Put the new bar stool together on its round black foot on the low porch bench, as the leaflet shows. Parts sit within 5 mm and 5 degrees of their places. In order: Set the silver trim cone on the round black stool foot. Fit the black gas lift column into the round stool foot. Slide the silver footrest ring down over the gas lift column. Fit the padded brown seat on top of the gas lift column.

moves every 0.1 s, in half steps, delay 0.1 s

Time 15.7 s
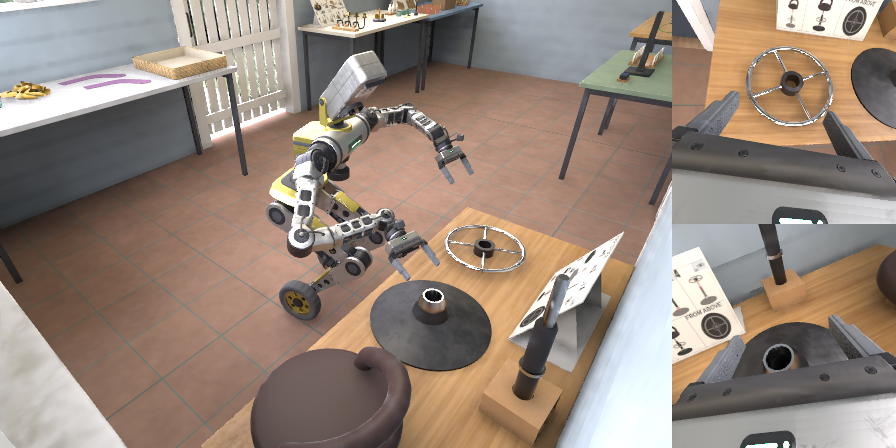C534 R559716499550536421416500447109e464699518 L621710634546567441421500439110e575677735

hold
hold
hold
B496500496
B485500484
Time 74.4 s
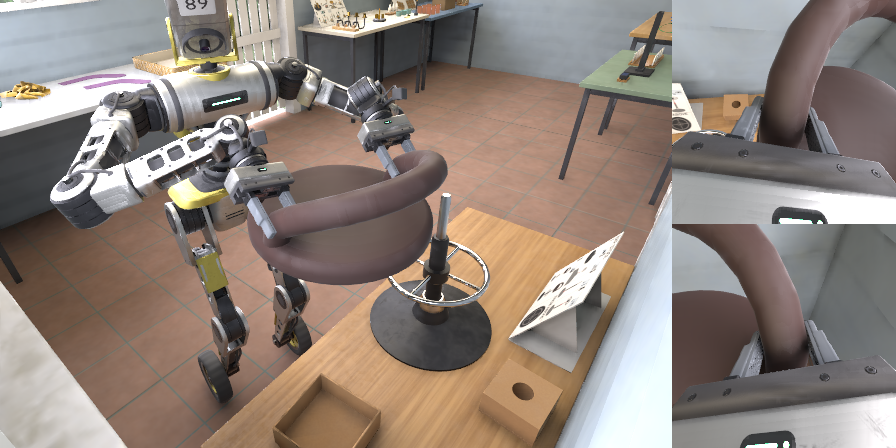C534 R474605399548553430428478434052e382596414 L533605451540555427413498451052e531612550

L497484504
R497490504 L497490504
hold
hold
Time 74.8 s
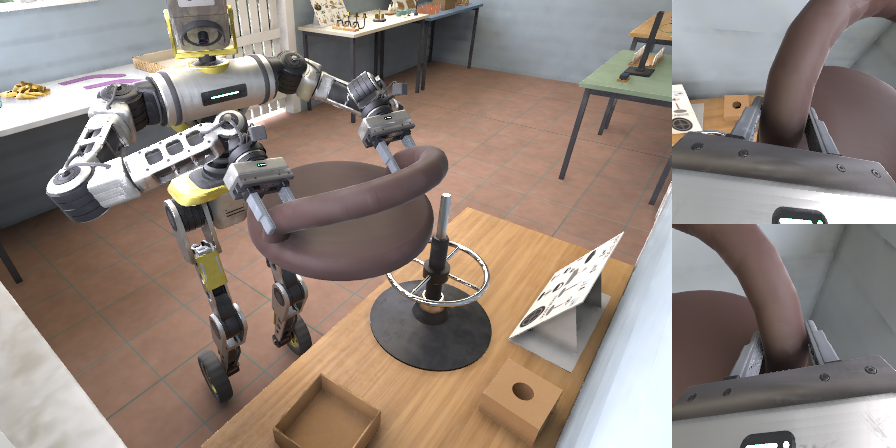C534 R474603399548553430428478434052e381592414 L534603451540555427413499451052e531609551

hold
hold
B495500494
B486500484
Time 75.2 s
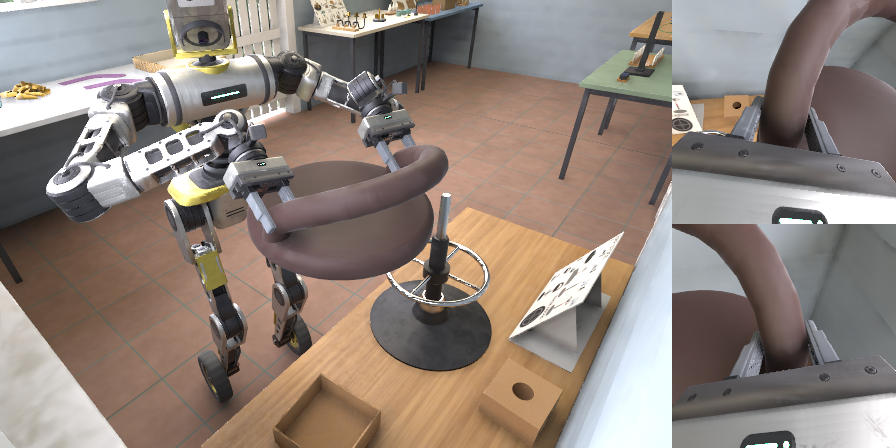C534 R474603399548553430428478434052e381592414 L533603451540555427413498451052e531608551

B476501472
R489488506 L491488507 B466501461
L493490505 B458502451
B451502443
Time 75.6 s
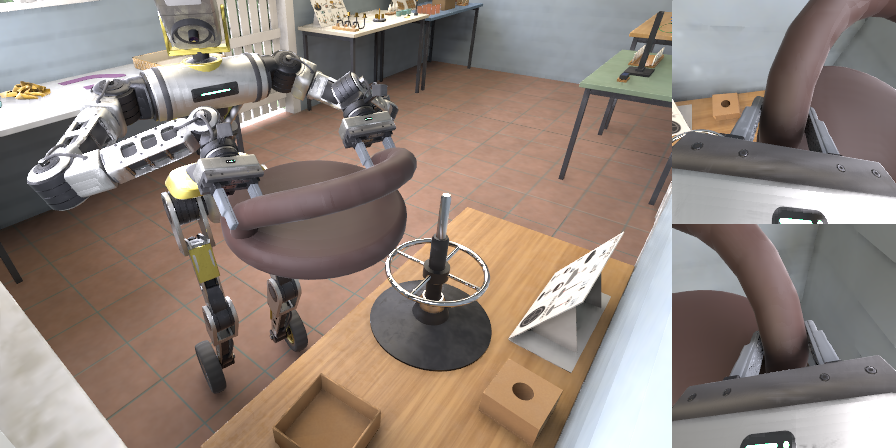C534 R454603403541553426422478441052e367592425 L518603449532555423408498460052e527609549

R495488507 L495488505 B445503436
R495488507 B440504430
B437505426
B436505424
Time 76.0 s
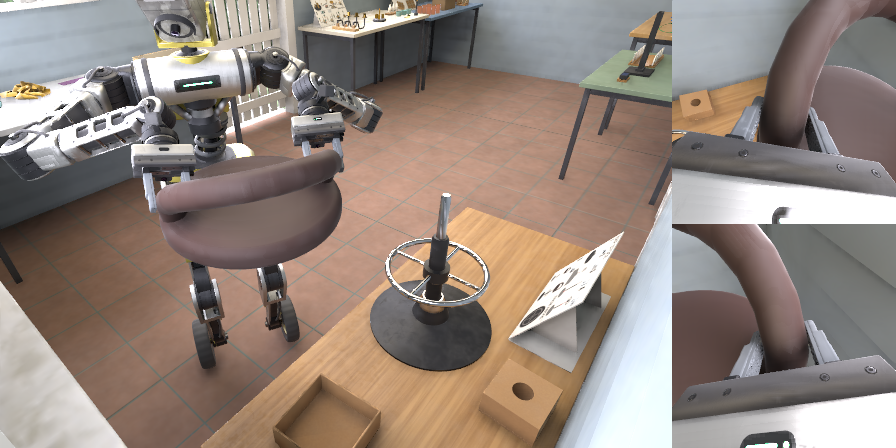C534 R413603418525553419412478458052e334592455 L486603450516555418402499480052e515609546

B435505424
B436504425
B439504428
B444504433
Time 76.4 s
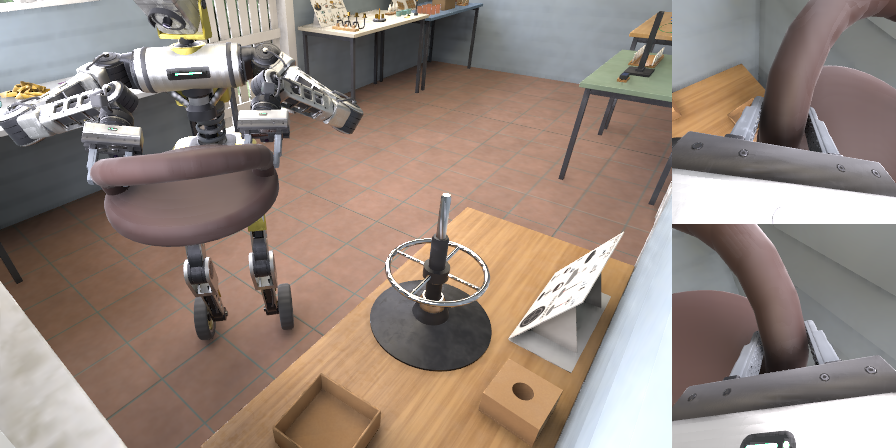C534 R372603446505553415405478480052e304592500 L450603460497555417400499503052e502609546

B449503440
B456502448
B464501457
B472501467
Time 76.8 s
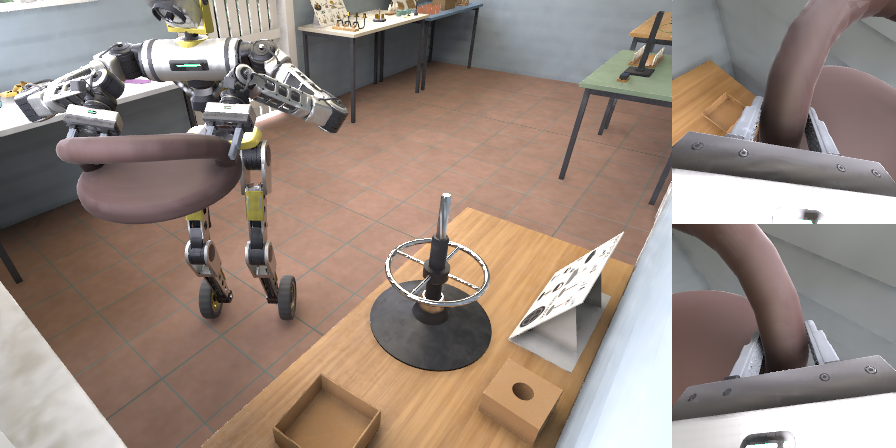C534 R349603470492553415403478496052e288592541 L428603471483555418402499519052e491608548

R504494503 L504494503 B481501478
R504492503 B491500490
R504492501 L506492503 B499500501
B501500510
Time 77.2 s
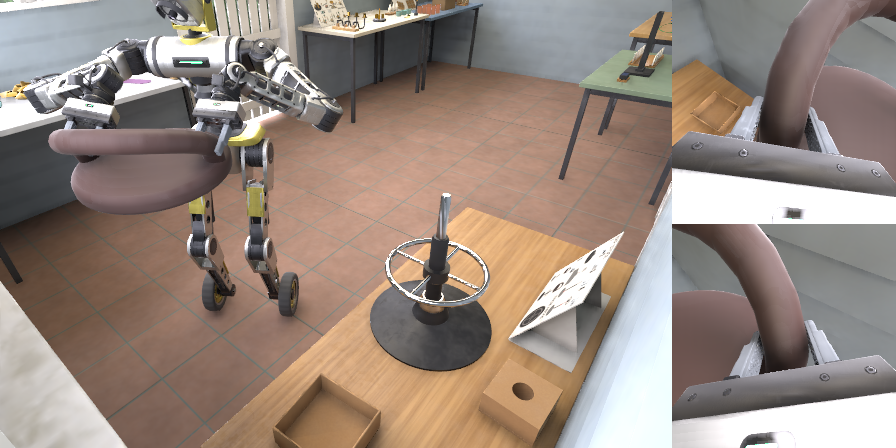C534 R340603482486553416403478503052e284592557 L419603477478555420403499526052e487608550

B500500519
R501490508 B500500527
R503490509 L503490509 B500500535
B499500543
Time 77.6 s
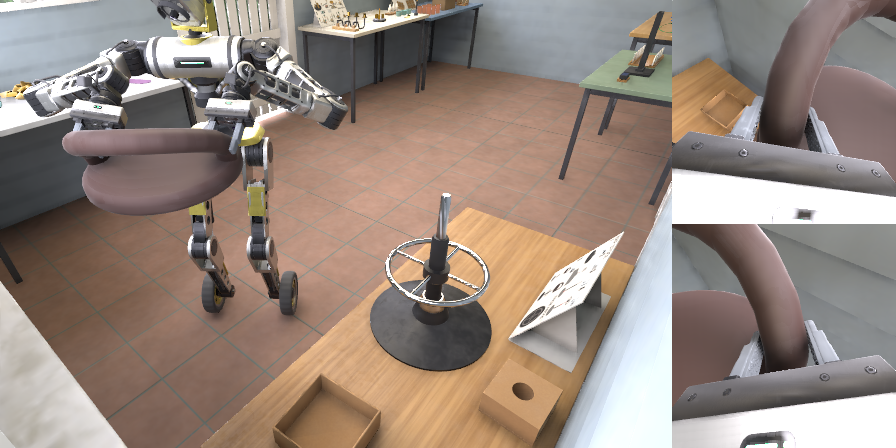C534 R348603479490553416403478497052e288592551 L427603479482555418402499521052e491608555

B499500551
R501490506 B500500557
L501492506 B500500563
R501492504500498502500 B500500568
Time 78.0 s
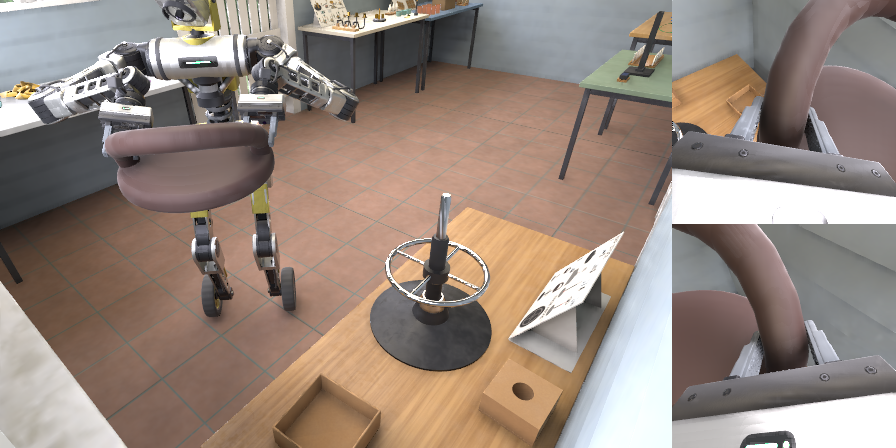C534 R374603474506553415405478480052e300592537 L451603488497555417400499503052e500608572

B500500573
B500500576
L499490506 B500500578
B500500580
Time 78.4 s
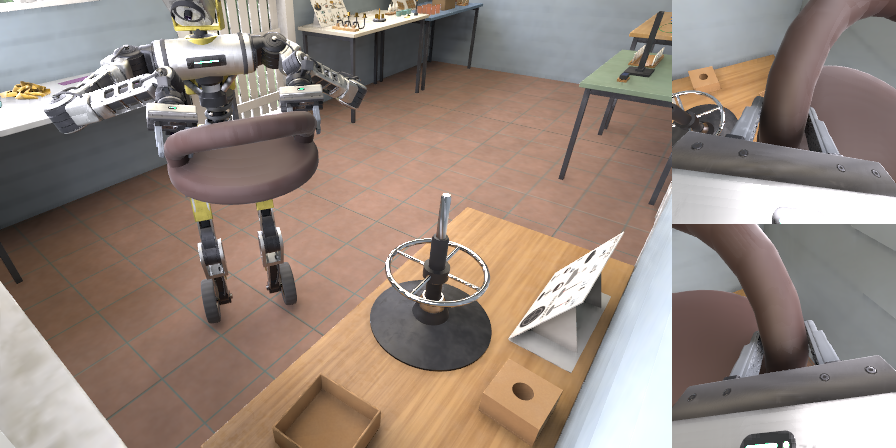C534 R407603475525553419412478459052e321592519 L480603506516555418402499480052e507608599

B500500580
B500500580
B500500578
B500500576
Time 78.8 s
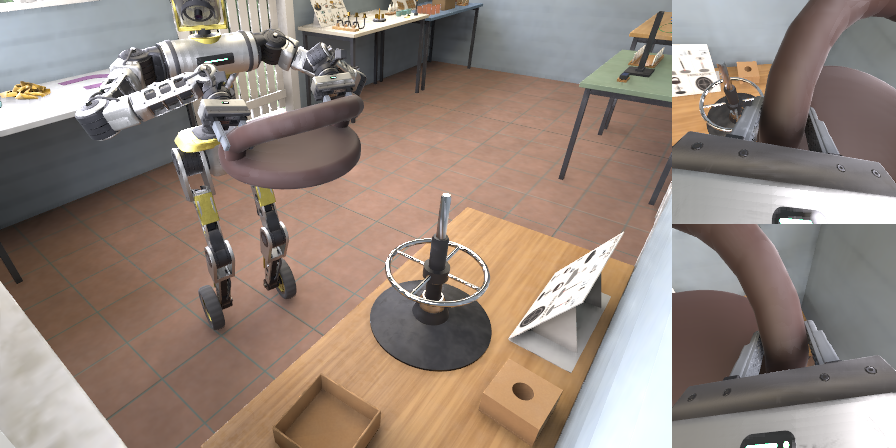C534 R442603484544553428425478438052e347592506 L505603533536555425410499457052e509608629

B500500573
B500500569
B500500563
B500500557
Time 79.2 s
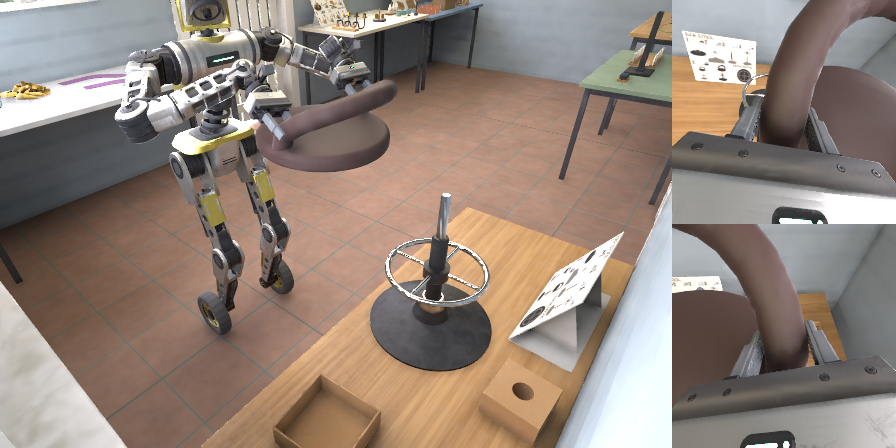C534 R471603500559553439440478423052e374592500 L521603561551555434422499438052e503608656

B500500551
R494490501 B500500544
L494490501 B500500536
B500500528
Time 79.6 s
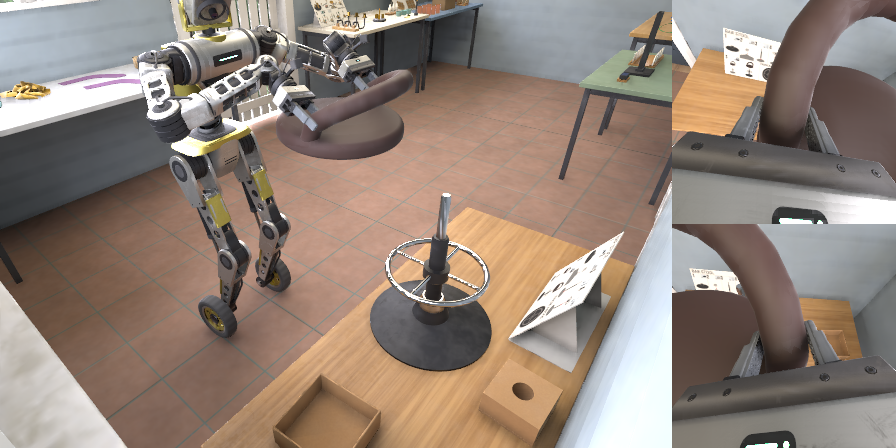C534 R486603512566553447451478416052e393592500 L528603579560555442431499428052e496608674

B500500519
R494492501 L496492501 B500500510
R492492501 L494492499 B502500502
B511500497
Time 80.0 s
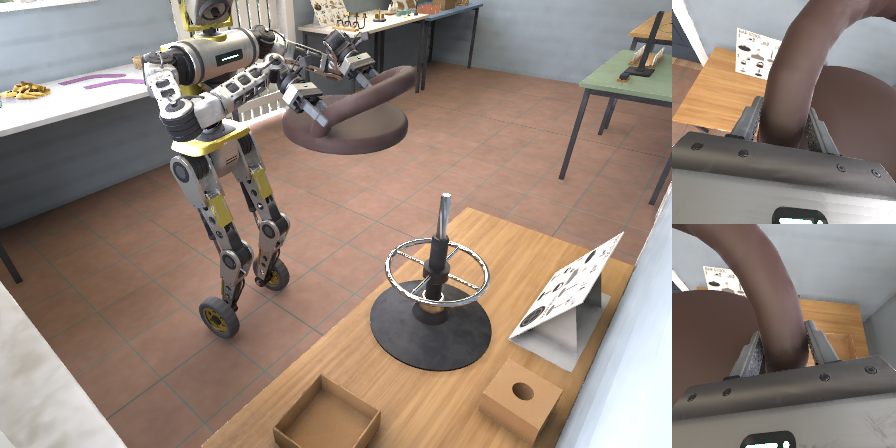C534 R492603519570553452457478413052e401592500 L530603588563555446436499424052e493608681

B524500494
B537500491
B548499489
B556499487
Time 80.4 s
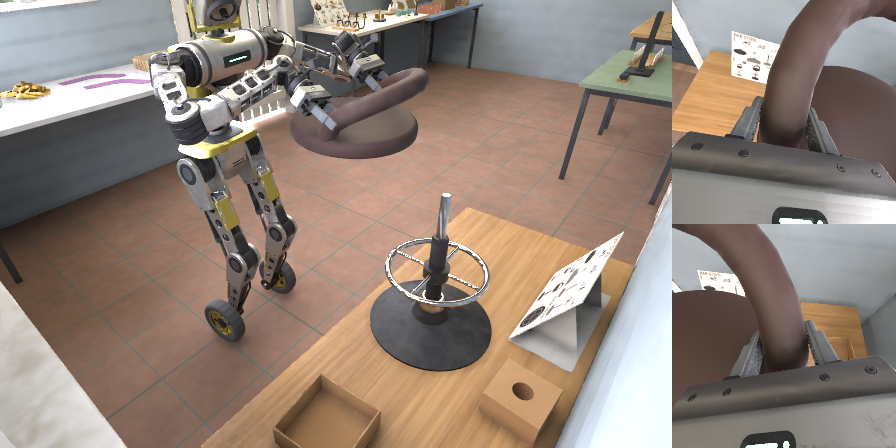C534 R498603512569553450455478414052e406592495 L537603581562555444434499425052e502608674

B560499486
R498492502 B561499485
B559499485
B554500487
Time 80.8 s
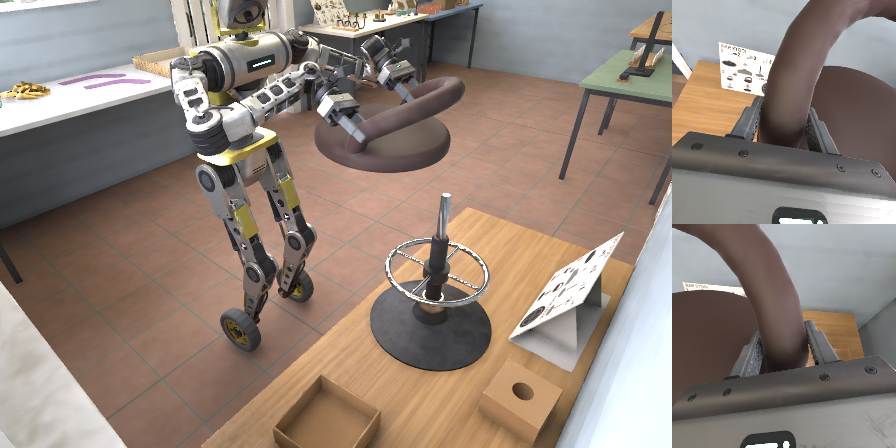C534 R517603490566553447451478416052e422592479 L560603556559555442431499428052e525608654

B546500489
B536500491
B523500494
B510500497
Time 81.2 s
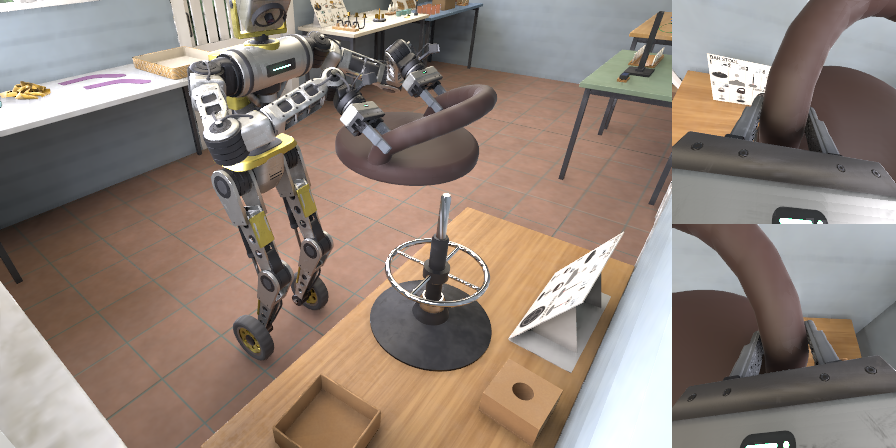C534 R529603475564553445448478417052e435592467 L574603540558555440428499430052e544608637

hold
L493488507
hold
hold
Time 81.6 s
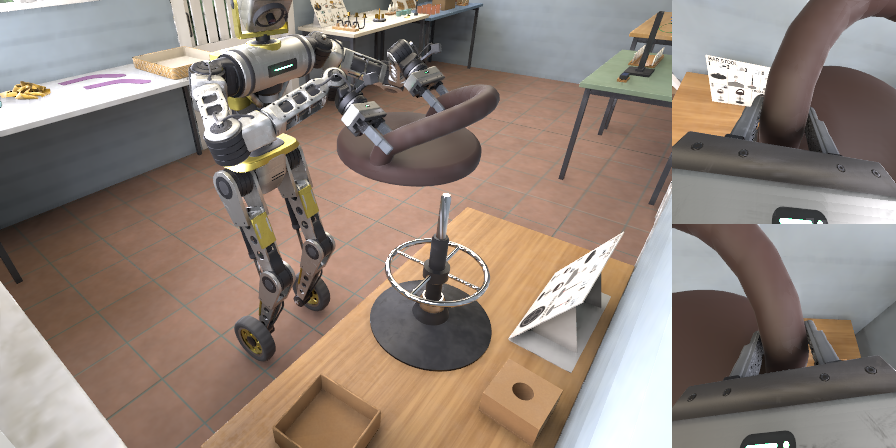C534 R529603474564553445448478418052e436592465 L574603540557555439428499431052e546608636

hold
hold
R484490496498500500500 L486490496498500498500
R472492486498500498500 L476492484498502498500
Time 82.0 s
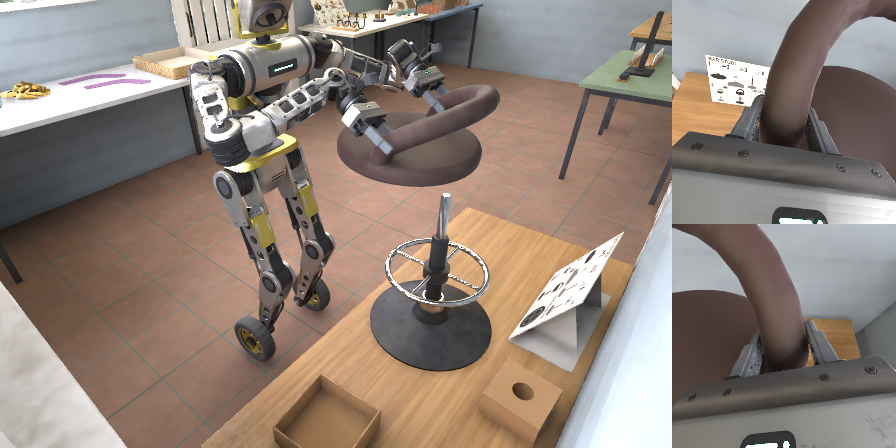C534 R529603474564553445448478418052e436592465 L574603539557555439428499431052e546608636

R454492467496502497500 L461490464496504497500
R441490451496502497500 L449490446497504495500
R431490437496504497500 L439490432497506495500
R427492432496504497500 L436490426497506495500
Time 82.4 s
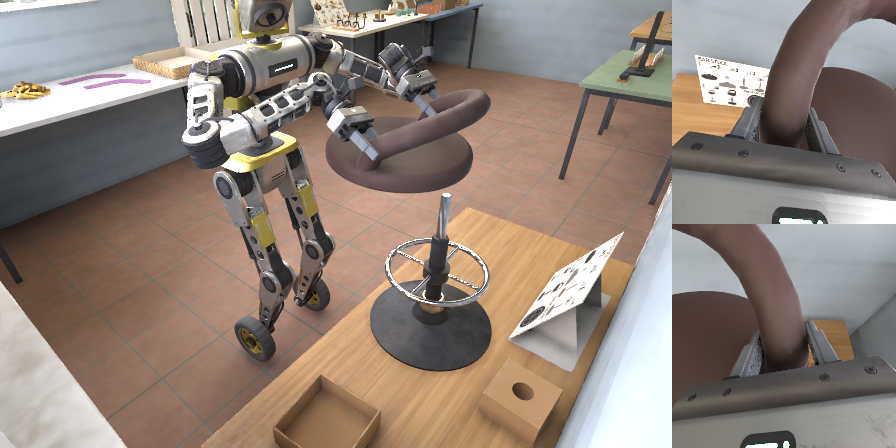C534 R521603467564552444447477418052e425592462 L567603531557554438427498431052e547610627

R428490430496506497500 L437488424497506495500e490512416
R430488429496506497500 L439486422494508497500
R430488429496506499500 L439488422496508497500
R430492431496506499500 L439490424496508499500
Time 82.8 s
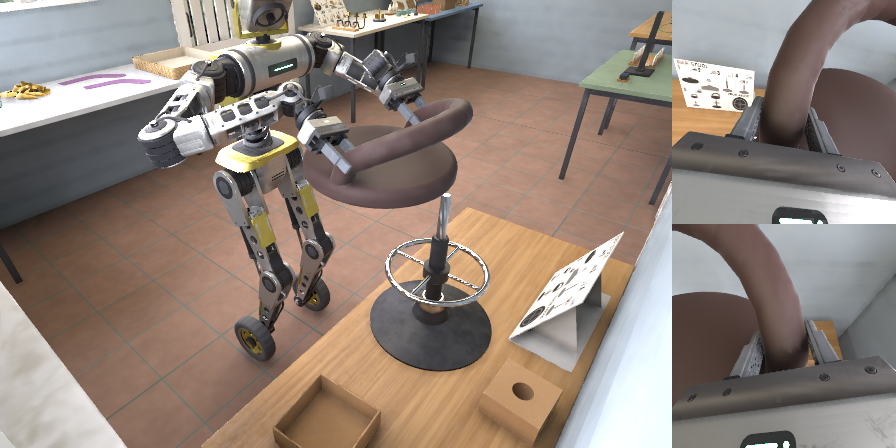C534 R504602449564549441444478420052e404589460 L552603512556552435425499434052e545612607

R427494432496508499500 L436492428498508500500
R425496436498508502500 L433494431498508500500
R429498445 L436496440
R440498457498506500500 L444498453498506500500e471504451
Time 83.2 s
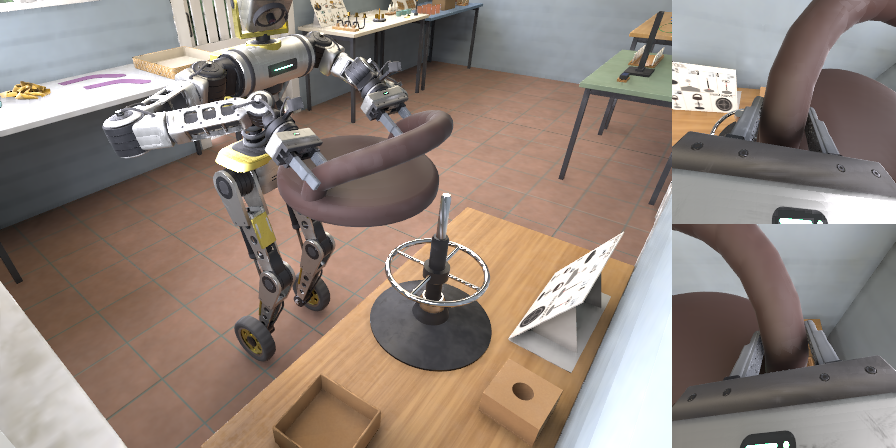C534 R489603434562550439441478422052e385585464 L539603495554552433423499437052e539610590

R457496473 L462496470e480506471
R474494486 L474494484496504499500
R486492496 L486492496
R494492501 L493492503498504500500
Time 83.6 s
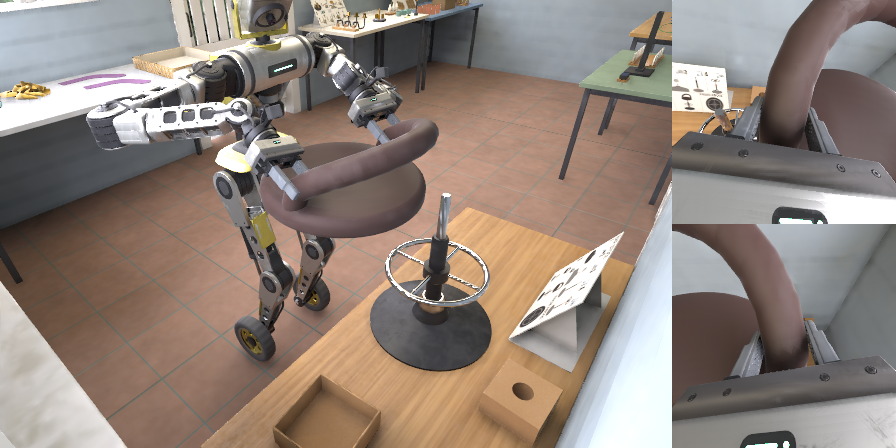C534 R481604428561549438440478423052e376582468 L532604488553551432422499438052e534610581

hold
hold
R507490507496502499500 L506490511
R522490517 L519490519496502497500
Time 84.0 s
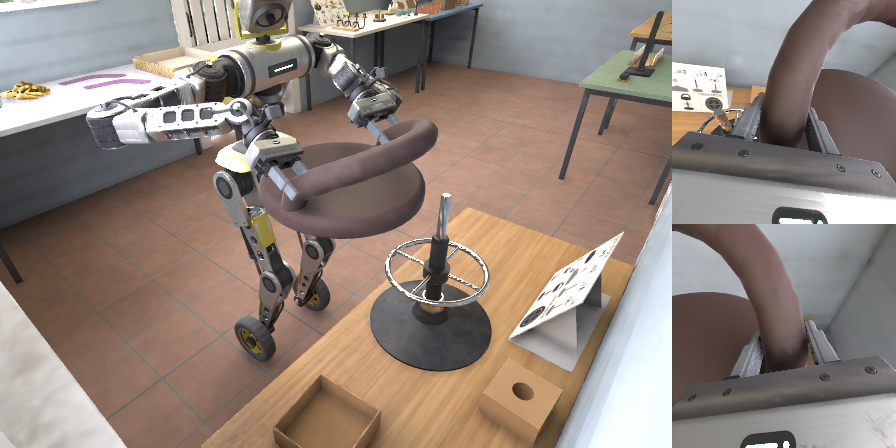C534 R481604428561550438440478423052e375582468 L532604488553551432421499438052e534610581

R546490529496502497500 L544490531496502497500
R567490538496502497500 L564490542
R582490547496500497500 L580490548496502497500
R586490549496500497500 L585490551
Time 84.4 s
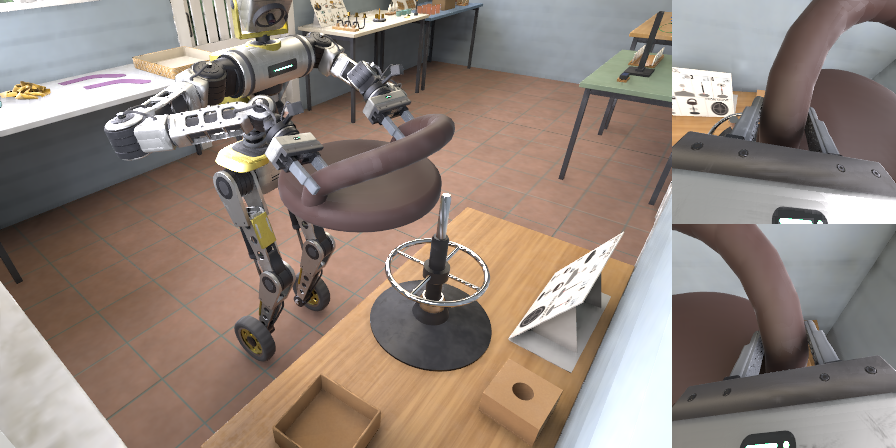C534 R493604434560548436439477424052e386586464 L544604494553550431421499439052e539611589

R586490549497500495500e601524487 L585490551499500496500
R586488549497498495500e600518495 L585490551499500496500
R588488550e603512501 L588492550
R590488550e600506507 L590492550
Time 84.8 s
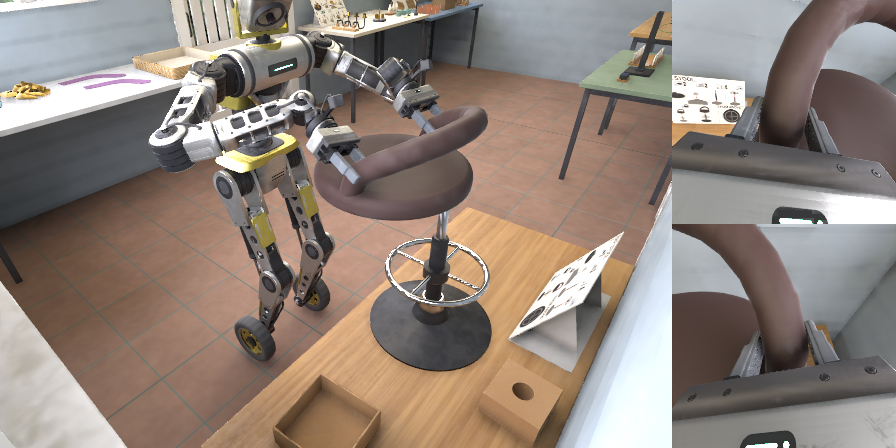C534 R513604444560547435438476425052e408592461 L564604504553548430420499439052e545610605

R590488548 L590492550
R586490547 L586492549
R580492544 L580494544
R571492539 L573496539
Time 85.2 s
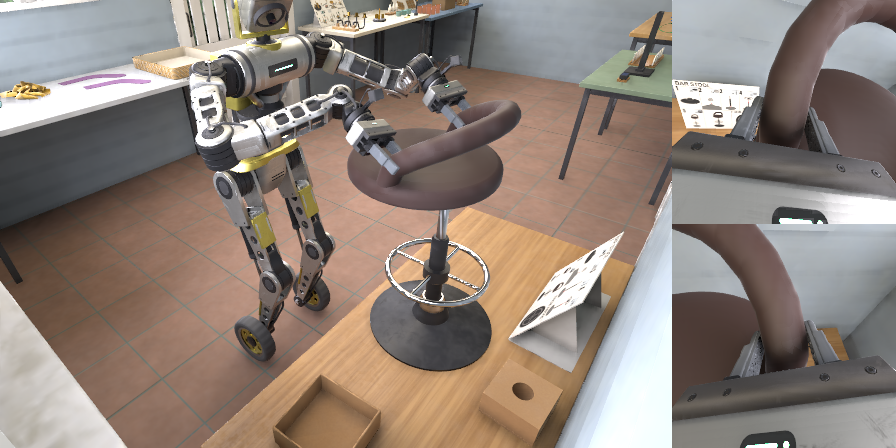C534 R533605454560547435438476425052e431594464 L584604514552548430420499440052e548608617

R554492530 L554494532
R535490523 L537494524
R524490518 L526494518
R522492517 L524494516
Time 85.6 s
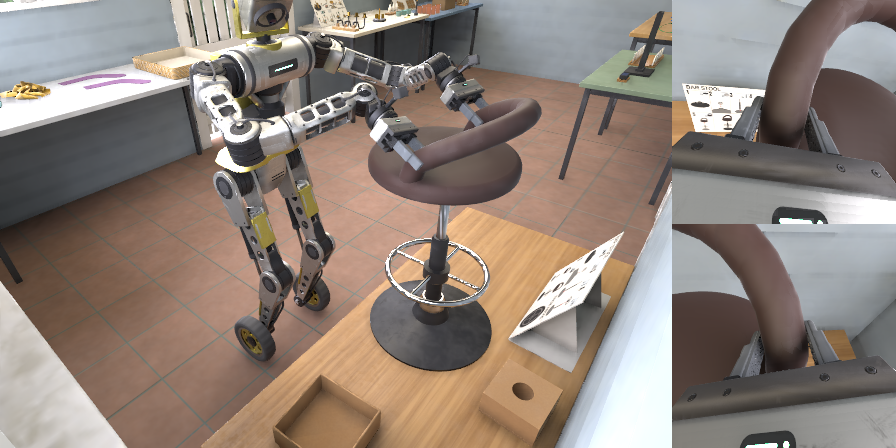C534 R545606459560547435438476425052e445594469 L596606520552548430420499440052e549605623

R522496515 L522498517
R520498515 L520500515
R512500512 L514502512
R506502511 L509504509e496512501
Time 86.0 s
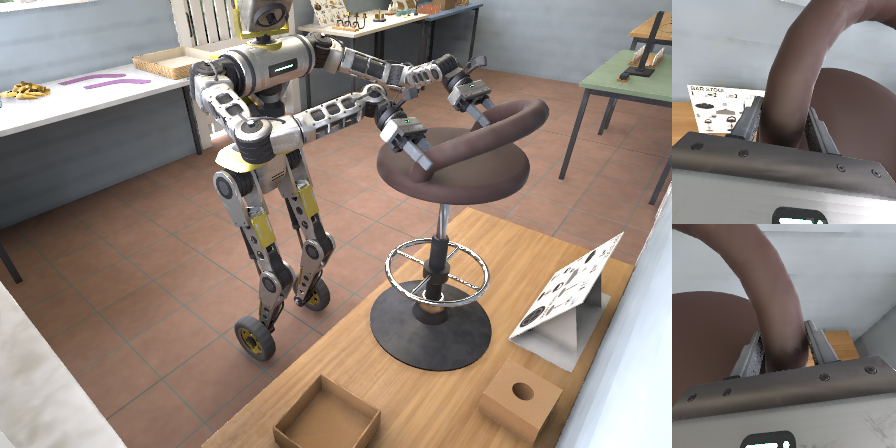C534 R550607462561546435438476425052e450594473 L601607522553548430420499439052e549605625

R501498508 Le496510499
L497494506
hold
L495490503
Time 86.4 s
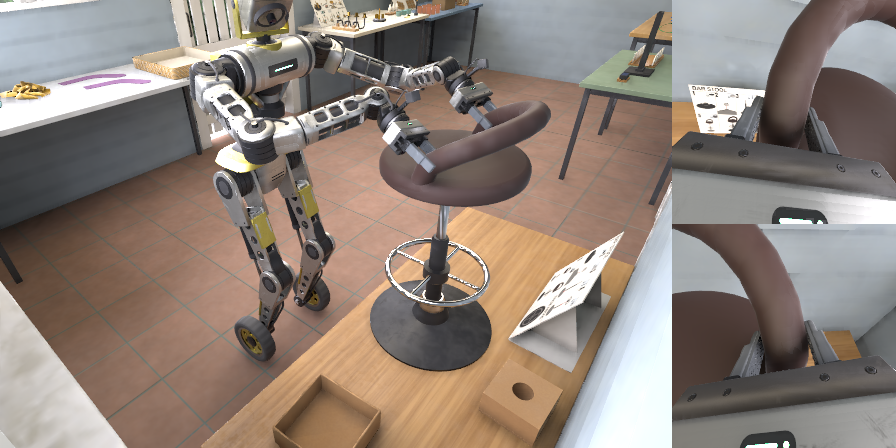C534 R552609462561546435438476425052e451595474 L603609523553548430420499439052e549606625

hold
R495490503
R493488505
R491486507
L497490504498498498500
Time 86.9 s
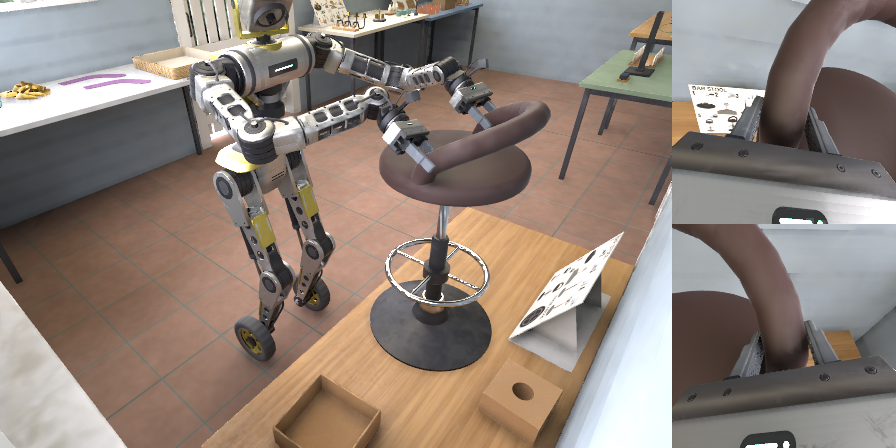C534 R552609462561546435438476425052e451595474 L603609523553548430420499439052e549606625

hold
hold
R491496507 L495496507500498498500
R489504508 L493504507
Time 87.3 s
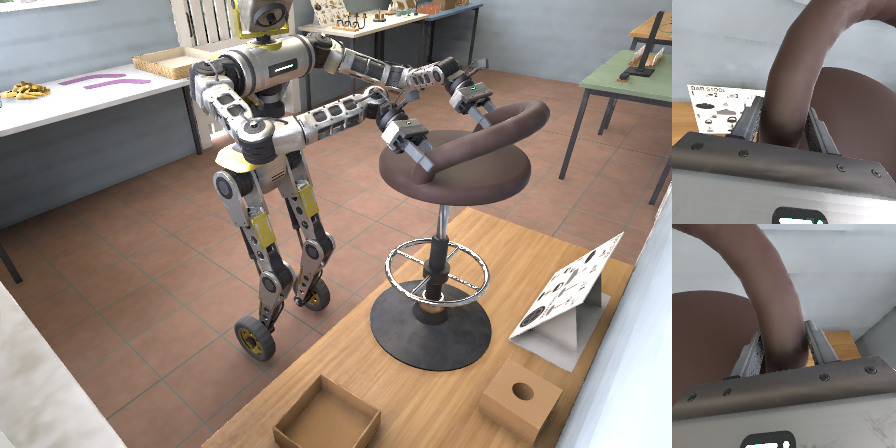C534 R552609463561546435438476425052e451595473 L603609523553548430420499440052e549607625

R491512507502500498500 L495512505
R495516505 L497516506502498500500
R491516507502498500500 L495518507
R486512510 L488514510
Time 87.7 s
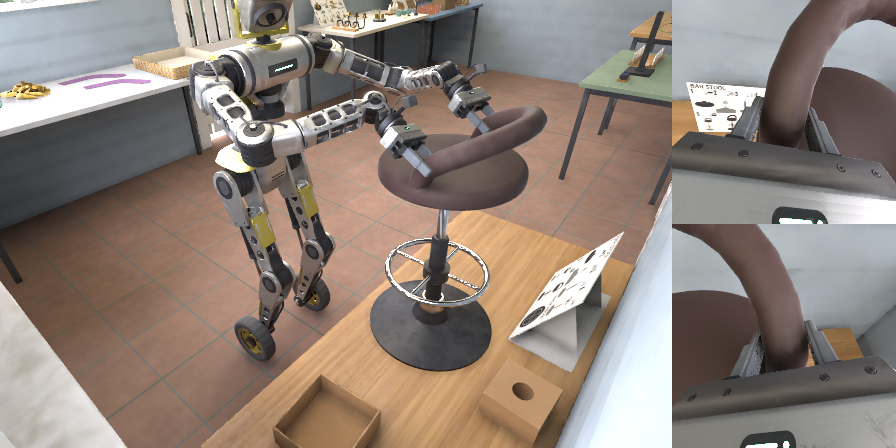C534 R551613463560547436438477425052e450597473 L602613523552549430420499440052e548608626

R484508514 L486508514502498500500
R484506514500500500500 L486504514
R487500508 L491500509
R491494505
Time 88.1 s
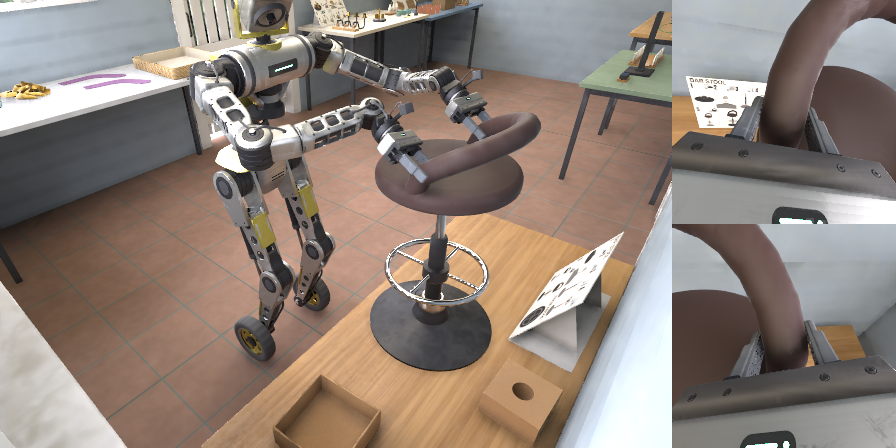C534 R549617465560548436438477425052e449599473 L601617525552550431420499440052e547610628

hold
hold
R500496498 L502496500
R505506495 L507504497
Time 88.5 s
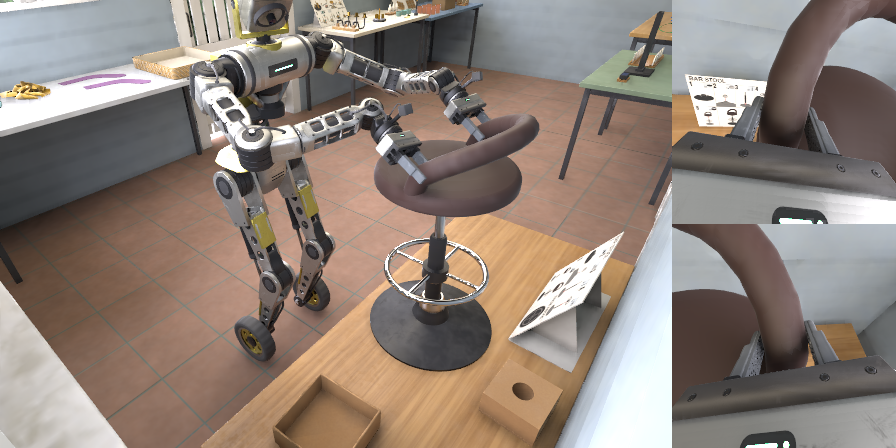C534 R549618465560548436438477425051e449599473 L600618525552550431420499440052e547610628

R503518496 L505516497
R496524501 L498522502
R493520505 L493520507
R491512507 L493512509
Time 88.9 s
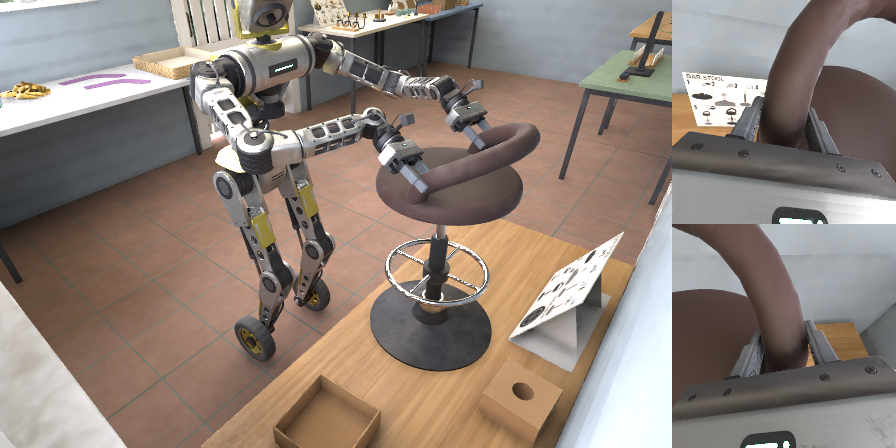C534 R550624464560548436438477425051e449602474 L601624524552550431420499440052e546611627

R484504512 L488502512
R482504513 L484502514
R486502510 L488502510
R491504507
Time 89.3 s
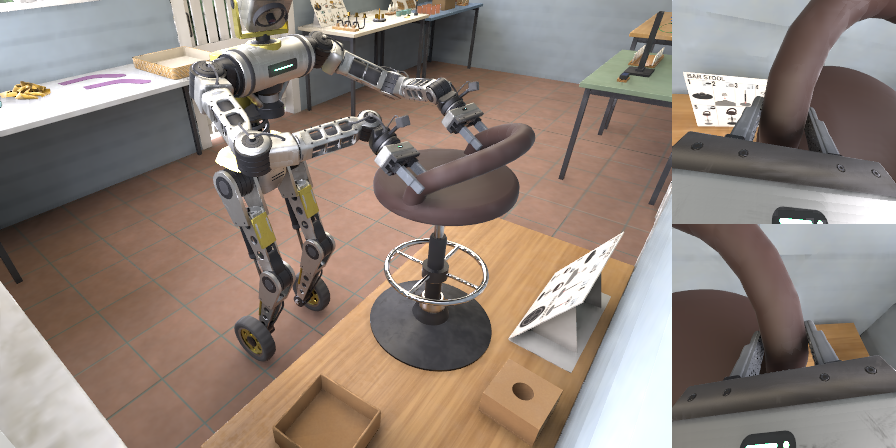C534 R548624466561547436438477425051e448603474 L600625525553548430420500440052e545613630

hold
hold
R498504502505500505500 L502504502505498505500
R505502497507500507500 L507504497507500507500
R509500491507498507500 L511504494509498507500
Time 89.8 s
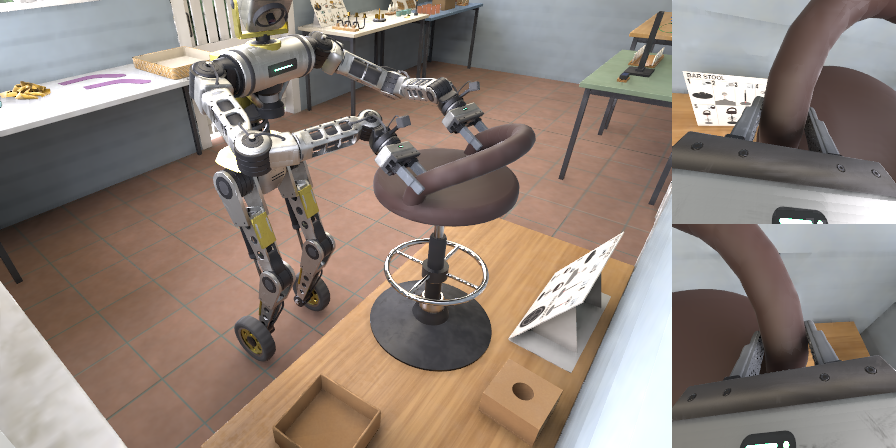C534 R548624465560549436438478425051e448603474 L600625525552550431420499440052e546612629

R512500490507498505500 L513500492509498505500
R509498491 L511498494
R507498497502500502500 L509498497
R500496500
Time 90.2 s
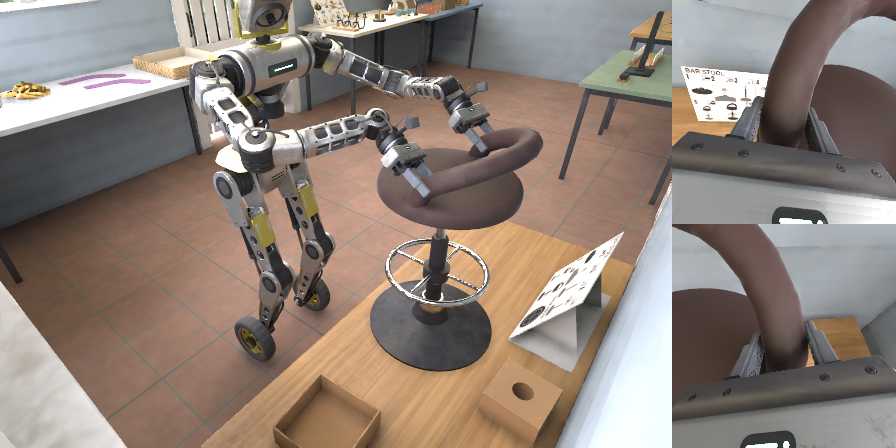C534 R551625463558553438439478424051e450601475 L603625523550555433420499440052e547610625

L500496502
hold
R498496502
R500502500502500500540 L502502502502498498540
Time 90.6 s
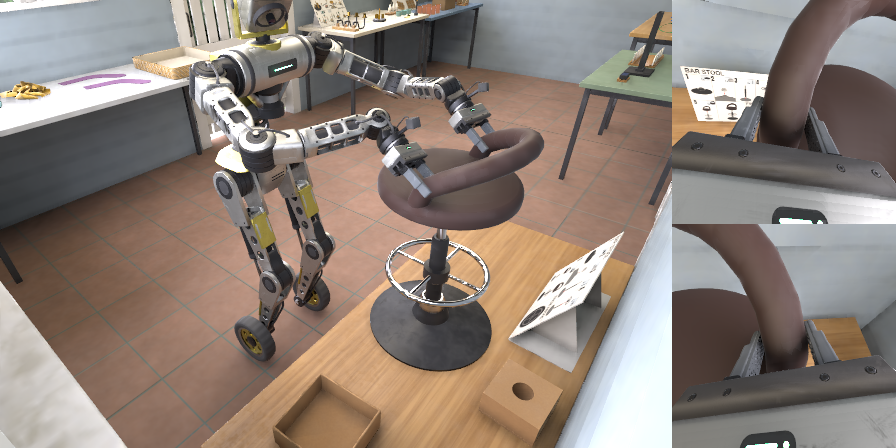C534 R551625463558553438439478424051e451601475 L603625522550555433420499440052e547610624

R500502500502500500540 L502502502502498498540
R498502502500500500540 L498504502500500500540
R500504502500500500525 L498506500500500500518
hold
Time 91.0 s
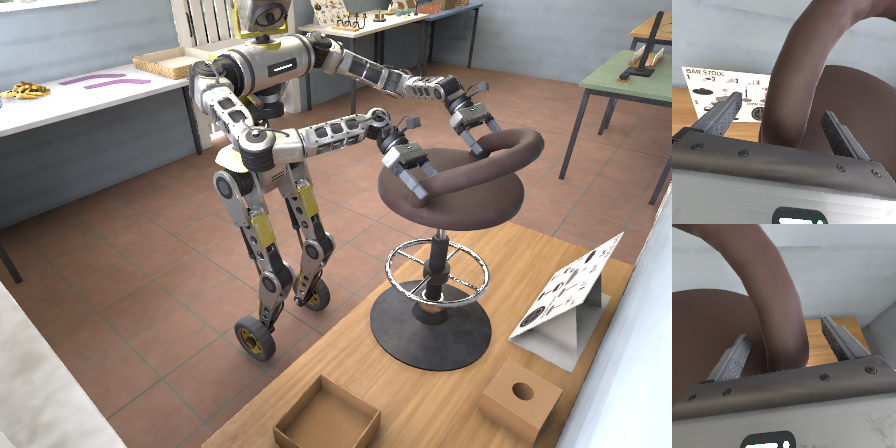C534 R551625463558553439439478424092e451601475 L603625523550555433421499439103e547610624

hold
R498500502 L498500502
R491494509 L493494509
R481484519 L485484520
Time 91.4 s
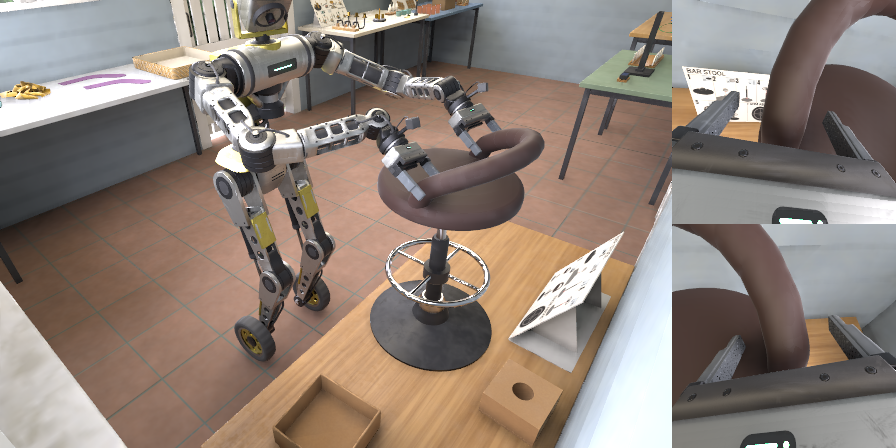C534 R551625463558553439439478424109e451601475 L603625523551555433421499439110e547610624

R467470531 L473470534
R458460540 L464458549
R447450530 L470448562
R439444515 L482440568
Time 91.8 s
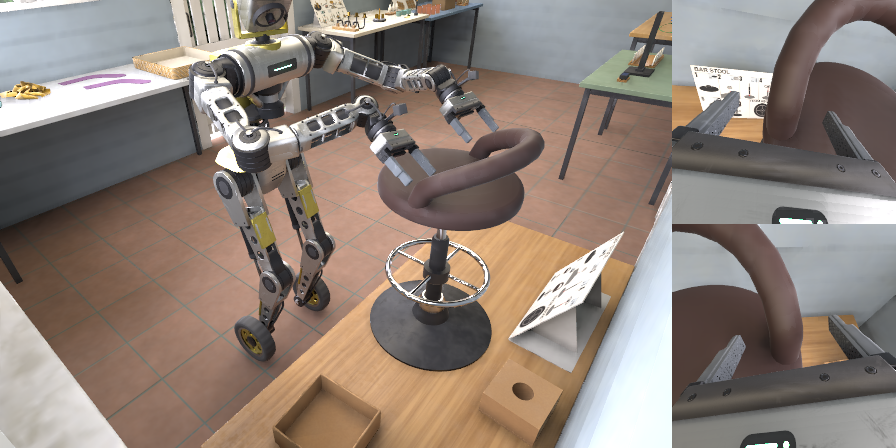C534 R543618470559553439439479423109e448600473 L597618532551555433421500439110e547608632

R437442501 L490440565
R438444493 L495444558
R453456493 L500460542
R472474496 L500476526
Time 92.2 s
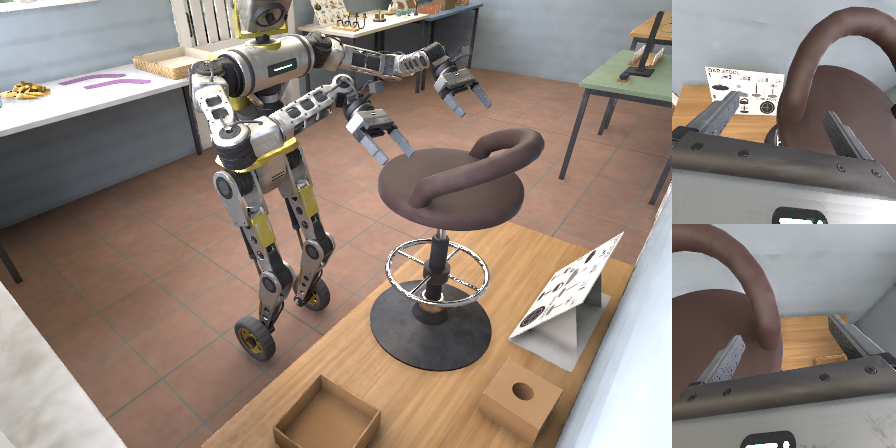C534 R530605471559553439439479424109e440596467 L595605546551555433421499439110e546601645

R488488496 L500490512
hold
hold
hold
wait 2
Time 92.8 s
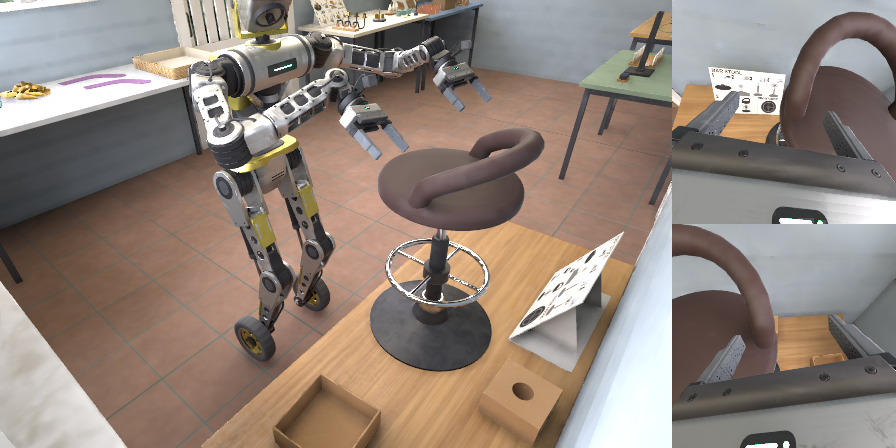C534 R527603470558553439439478424109e437594466 L595603548551555434421499439110e546599648

R502502498
R504504499
hold
hold
hold
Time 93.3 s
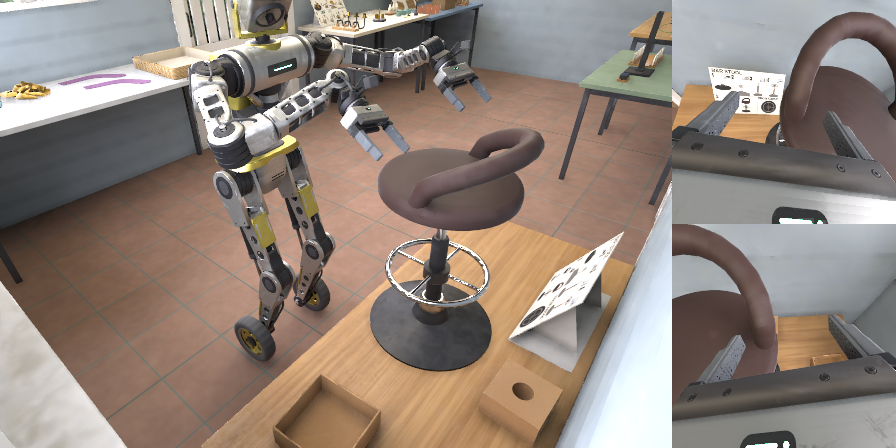C534 R528604470558553439439478424109e438594466 L595603548551555434421499439110e546599648

hold
hold
hold
hold
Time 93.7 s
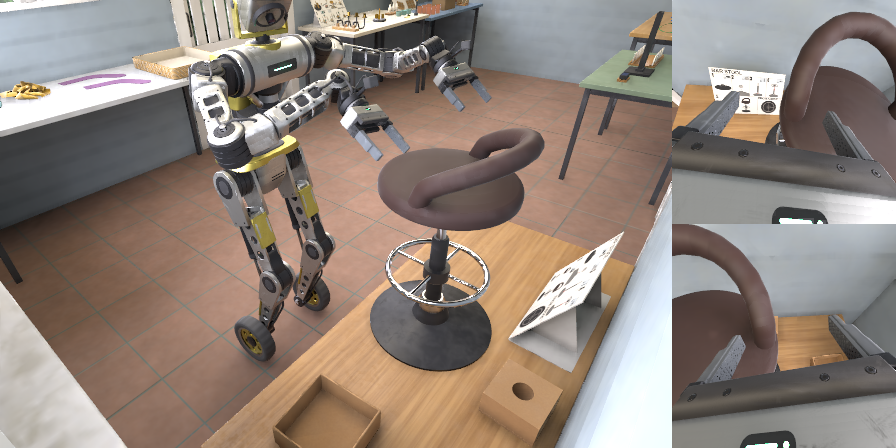C534 R528604470558553439439478424109e438594466 L595603548551555434421499439110e546599648

hold
hold
hold
hold
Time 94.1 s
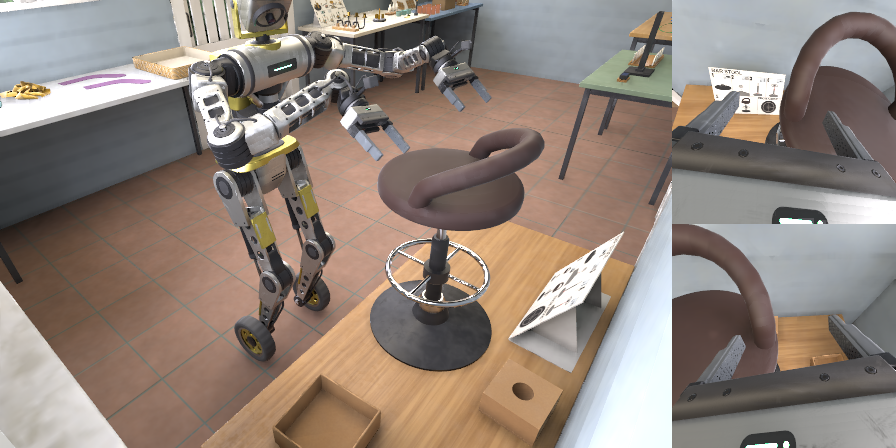C534 R528604470558553439439478424109e438594466 L595603548551555434421499439110e546599648

done
